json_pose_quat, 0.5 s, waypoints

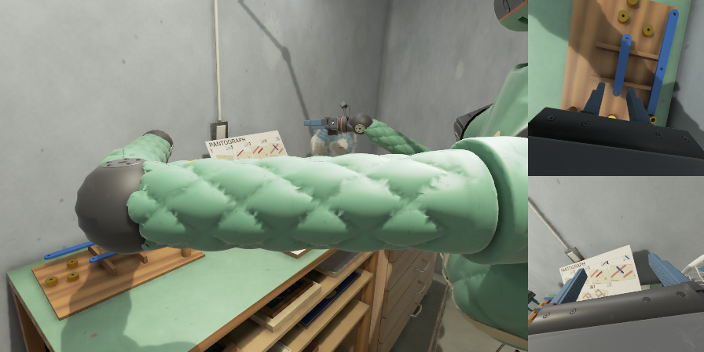R 624 -667 1183, 100 -3 -7, -5 -97 -23, 110. L 923 60 991, 14 33 -93, 91 -42 -1, 39. Camera 308 676 1345, 35 -89 -28, -93 -37 0
{"right": {"position": [0.624, -0.667, 1.183], "rotation": [0.070, -0.726, 0.097, -0.677], "gripper": 0.110}, "left": {"position": [0.923, 0.060, 0.991], "rotation": [0.101, -0.828, -0.530, -0.152], "gripper": 0.039}}

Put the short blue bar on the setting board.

{"right": {"position": [0.623, -0.667, 1.183]}, "left": {"position": [0.947, 0.089, 0.963], "rotation": [0.104, -0.820, -0.541, -0.154]}}
